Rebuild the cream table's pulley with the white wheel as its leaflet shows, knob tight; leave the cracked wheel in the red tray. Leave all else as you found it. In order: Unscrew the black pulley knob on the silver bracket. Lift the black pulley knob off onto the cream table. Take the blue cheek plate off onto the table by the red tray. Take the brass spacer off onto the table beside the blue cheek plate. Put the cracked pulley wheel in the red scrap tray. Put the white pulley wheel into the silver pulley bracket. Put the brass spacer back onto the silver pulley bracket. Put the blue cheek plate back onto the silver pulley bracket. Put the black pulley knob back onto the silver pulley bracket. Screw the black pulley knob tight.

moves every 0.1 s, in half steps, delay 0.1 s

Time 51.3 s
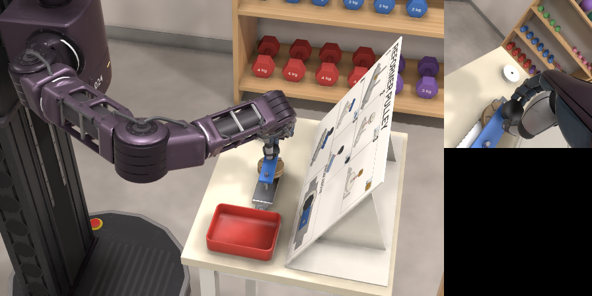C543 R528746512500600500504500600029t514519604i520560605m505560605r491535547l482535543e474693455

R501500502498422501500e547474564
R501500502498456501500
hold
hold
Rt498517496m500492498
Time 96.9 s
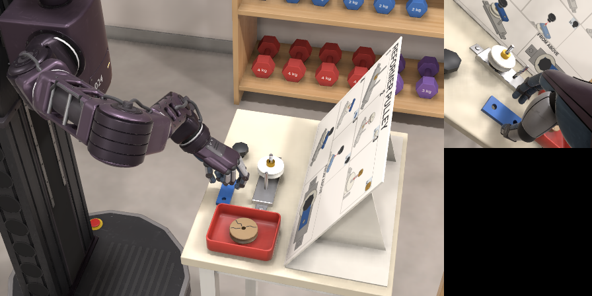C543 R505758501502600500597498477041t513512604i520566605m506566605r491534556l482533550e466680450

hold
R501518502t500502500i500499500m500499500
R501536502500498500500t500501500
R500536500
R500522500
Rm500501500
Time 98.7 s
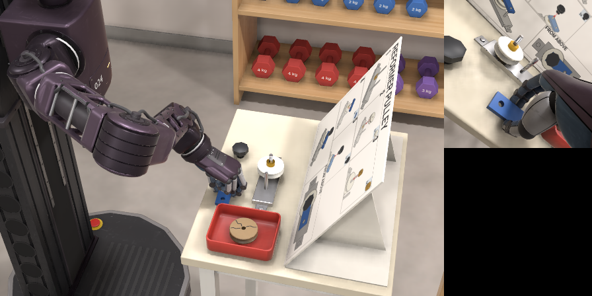C543 R505764501502600500597498477025t512518604i520555606m506556606r491534556l482533550e468685450

Rt501515497i499496498m499496498l501500498
R501494502t501515497i499495498r500500497
R501484502500502500500t501515497i499492498m500493498l501501498e499482503
R499462503i499491498r500500498l501500498
R499434503r500500498l500500498
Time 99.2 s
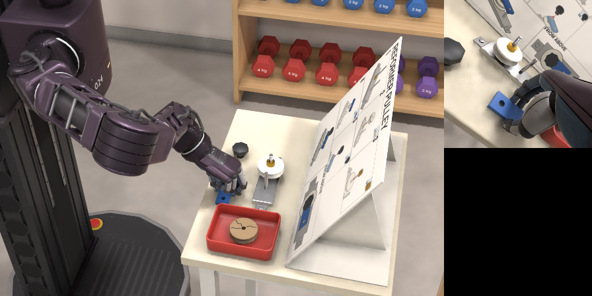C543 R505763501502600500597498477023t513520604i520556605m505556605r491534553l482533548e468684450

R509416505r500500498l500500498
R528408510500502500500e480428513
R558424518t501515496r500500498l500501498
R586456528
R593490529
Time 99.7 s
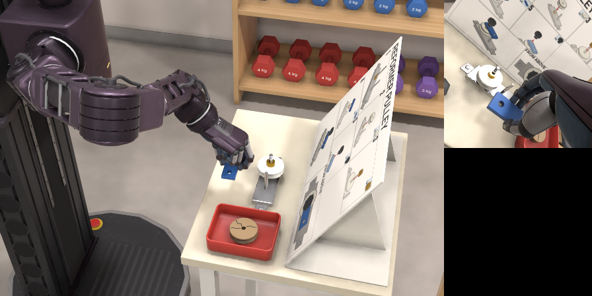C543 R510744502502600500597498476023t512519605i520555606m505555606r492533550l482533545e464669452

R578514523m500493497r500501498l500501499
R549522513499502498500
R520518506
hold
hold
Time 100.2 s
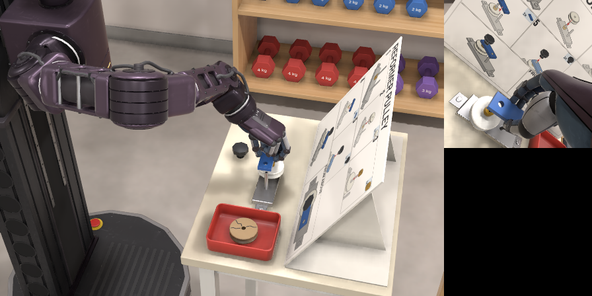C543 R527745507501600500597499475023t512519605i520555606m506555605r492534548l482535543e473671460

Ri499493498r500501499
R499500503
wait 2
R501500502500502500500
R503502501500506500500
R501506502
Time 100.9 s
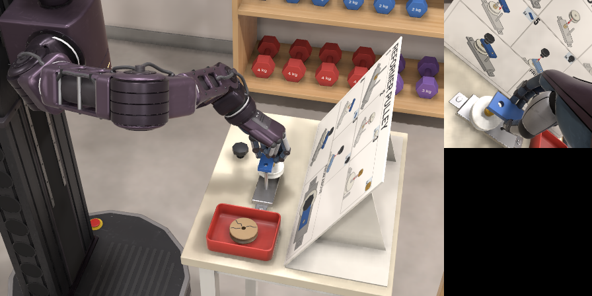C543 R527746507502600500597498474023t512519605i520555606m506555605r492535547l482535543e473671460

R499512503
R499514503
R498512501
R499506503
R499502503
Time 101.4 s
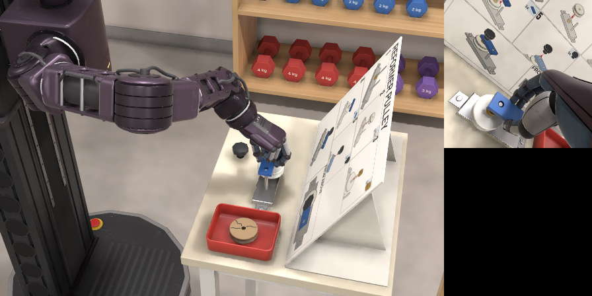C543 R527749507502600500596498472023t512519605i520555606m506555605r492535547l482535543e475673460

R499500503
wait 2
R499506503
R499514503
R499516503
R498512501
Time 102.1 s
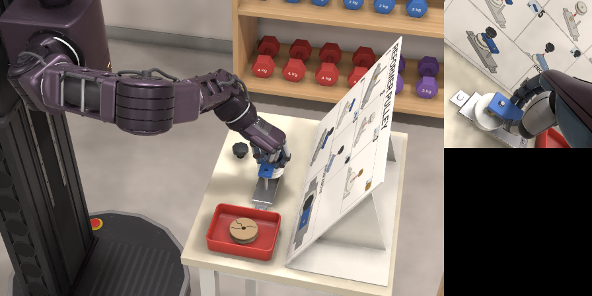C543 R527751507502600500596498472023t512519605i520555606m506555605r492535547l482535543e475675461

Rt503515497r500501500
hold
hold
hold
Rt501508498i499496499m499496499
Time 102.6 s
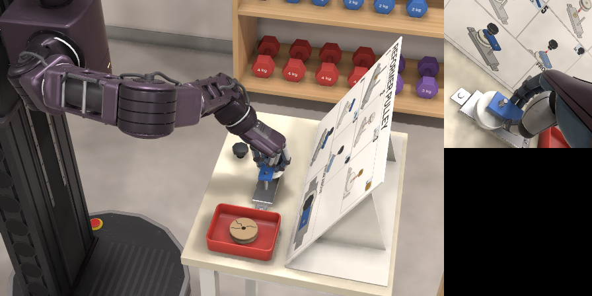C543 R527752507502600500596498472023t513519605i520555606m506555605r492536547l482535543e476676460

Rt500500499i500499500m500499500
Rt500498500i500502500m500502500
R499496503t500496500i500504500m500504500
R499476503t500491500i500512499m500511499r500500501l500500501
R497456503500498500500i500512500m500511500r500500503l500499503
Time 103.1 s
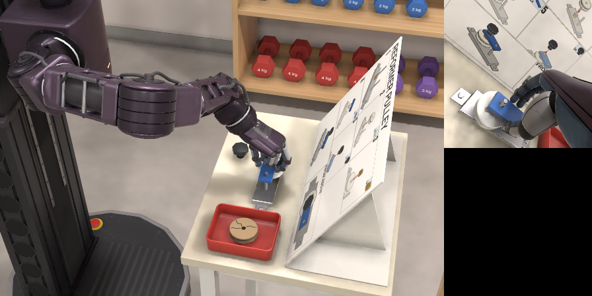C543 R527752507502600500596498472030t512516605i520558606m506559606r492536547l482535543e476676460

R492454512498484501500t500496500i500508500r500499503
R487464521498470501500r500498505l501498503
R482476529500460500500r500499503l501499503
R476486536500458500500r500500503l501499502
R474492540500460500500r500500502e492488497
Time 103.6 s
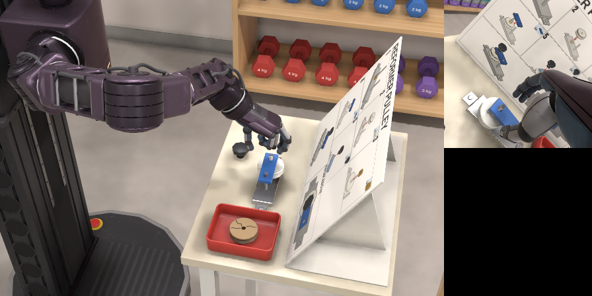C543 R524743511502600500600498494046t512510605i520568606m506569606r492534553l482533548e472670458

R473496542500460500500l500500501
R473498542501460502500r500500501l500500501
R473502542499460503500r500500501
R474506540500460500500l500500501
R475512539500458500500
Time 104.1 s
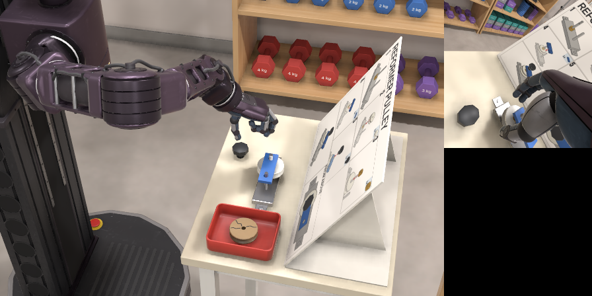C543 R518742521501600500596499529046t512510605i520568606m506569606r492534555l482532549e471669458

R478520536500460500500
R481528532501460502500e512510508
R484534524501460502500e511514504
R489534516500458500500e507526497
R493532509500460500500e504534489
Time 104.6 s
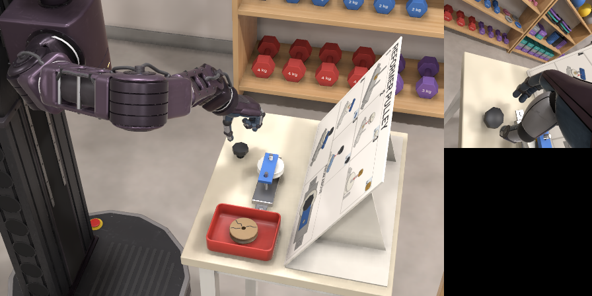C543 R513750529501600500577499564046t512510605i520568606m506569606r492534555l482532550e473673459

R496526506498460501500e504532489
R497520503499460503500e502514495
R499512503500462500500e503506501
R501506502500476500500e500500500
hold
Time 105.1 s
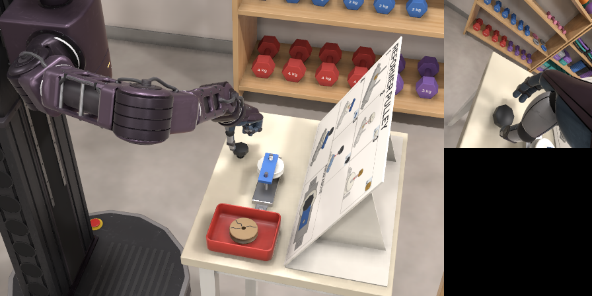C543 R512754529500600500555500584046t512510605i520568606m506569606r492534555l482532550e474677458

R499500503500498500500
hold
hold
R498516501500498500500t500501500i500499500m500499500e500522491
R498532501e504544489
R498534501e506544493
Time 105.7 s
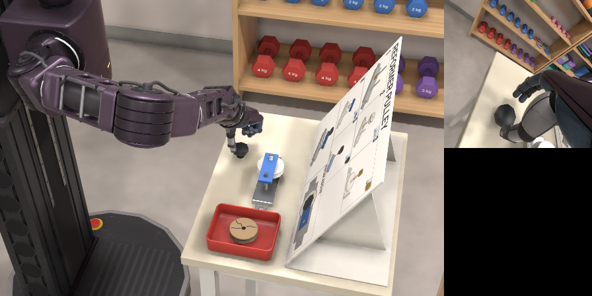C543 R512757530500600500552500585045t512510605i520568606m506568606r492534555l482532550e475678458

R499522503
R499510503499500498500
hold
hold
hold
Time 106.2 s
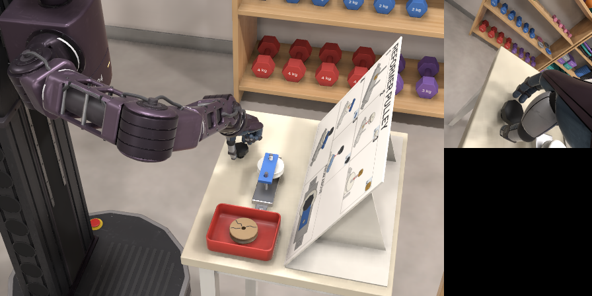C543 R512761529500600500552500585044t512511605i520568606m506568606r492534555l482532550e475685457

Rt500505500i500495500m500494500
hold
Rt500505500i500495500m500494500
Rt500504500i500494500m500494500
Rt500504500i500494500m500494500
Rt500499500i500494500m500499500
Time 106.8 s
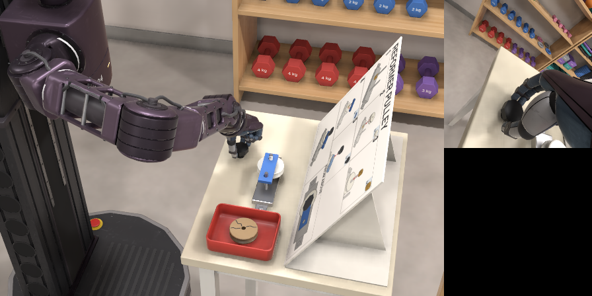C543 R512761530500600500552500585032t512515605i520560606m506560606r492534555l482532550e475685457

Rt500505499i500498499m499497499
Rt501513498i499496499m499495498r500500499l500501498
Rt502520496i499493498m499492497r500500497l501500498
Rt502520496i499491498m500491497l501500498
R498492501498490501500t501520495i499490497m500490496r500500498l501500498e497492499
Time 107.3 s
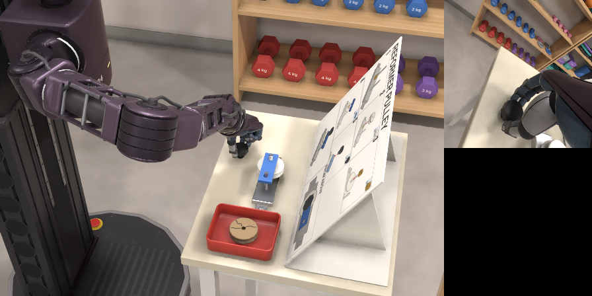C543 R512761529500600500552500585029t513517605i520559606m505559606r492534553l482533548e475685457

R498482501498476501500t501519495r500500498l500500498e498494501
R501466502500464500500r500500498l500500498e493492494
R501448502500460500500m500490497r500500498l500500498
R502432499500460500500
R505420496500460500500r500500498l500501498
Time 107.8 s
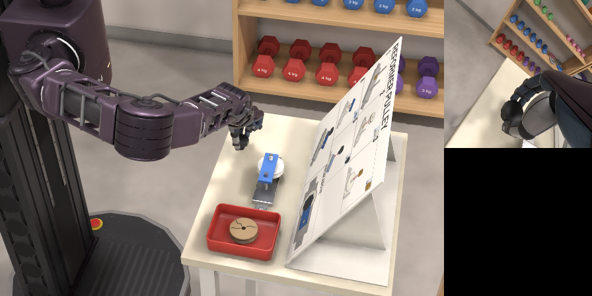C543 R513753529500600499529501596029t513517605i520558605m505559605r492534550l482533545e474683456

R518426481500458500500
R538444462500458500500
R552470445500460500500r499501499l500501499
R560490437498460501500e525518522
R551508447498460501500e531514530
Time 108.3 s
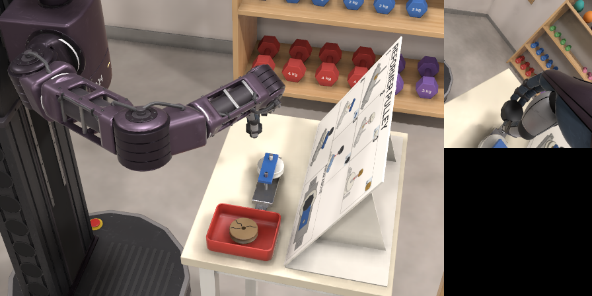C543 R521739520501600500494500600029t513517605i520558605m505559605r492535548l482534543e474687455

R538518462498460501500e532516534
R521522478500468500500r500501499l500501500
R509514492499482498500
R502508499
R499502503497500499500
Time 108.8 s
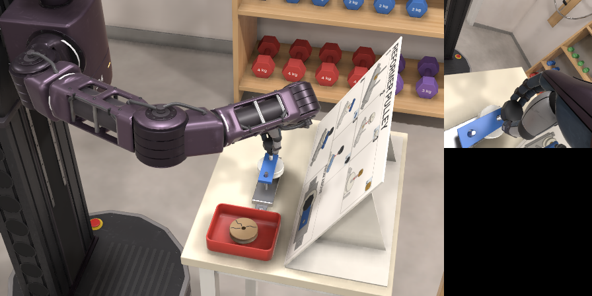C543 R528742513500600501469499595029t513517605i520558605m505559605r491536547l482535543e480691461

hold
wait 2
R498500501
R498502501
R498508501
R498512501
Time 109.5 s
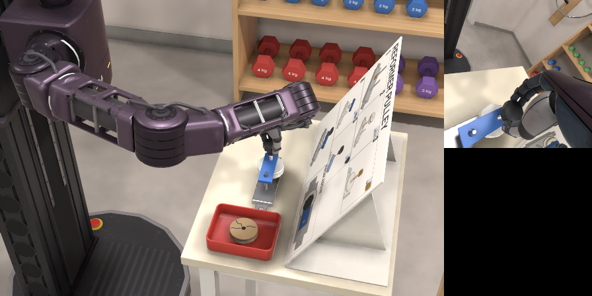C543 R528743513500600500469500595029t513517605i520558605m505559605r491536547l482535543e480691461

R498514501
R499512503
R499508503
hold
hold
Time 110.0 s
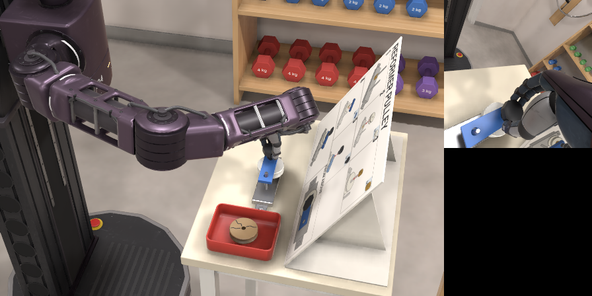C543 R528746513500600500469500595029t513517605i520558605m505559605r491536547l482535543e480693461

R499502503500516500500t501521495i498490498
R499502503500532500500
R498502501500540500500
R498502501500546500500e475484474
R501502502498572501500
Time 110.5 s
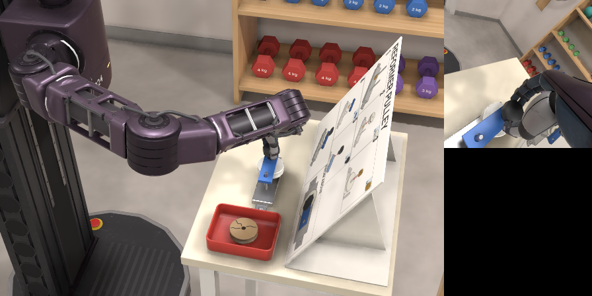C543 R528746513500600500490500599029t512517605i520558605m505559605r491536547l482535543e477692458

R501502502498596501500
R498502501500596500500e461440475
R498502501501580497500
R499502503501572497500
R499502503502566499500
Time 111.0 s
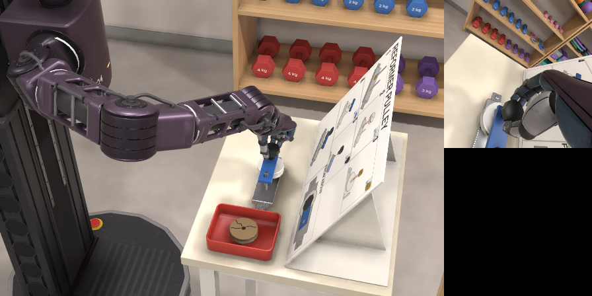C543 R528746512500600499558501581029t511517605i520558605m505559605r491536547l482535543e470680452

R496502502501562502500e502448525
R496502502501558502500e499492503
R498502501500558500500t504521494i499489497m500489496e501532487
R498502501500570500500e511546491
R498502501500594500500t506520495m500488496
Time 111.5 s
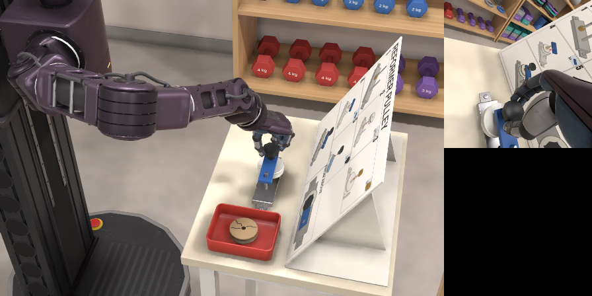C543 R528746512500600500592500540029t510518604i520559605m506560606r491536547l482535543e469672455

R499502503499612498500e546512541
R498500505499618498500e559482575
R498502505498618501500e559450607
R498502505498618501500e553430632
R497500503498620501500e541436641
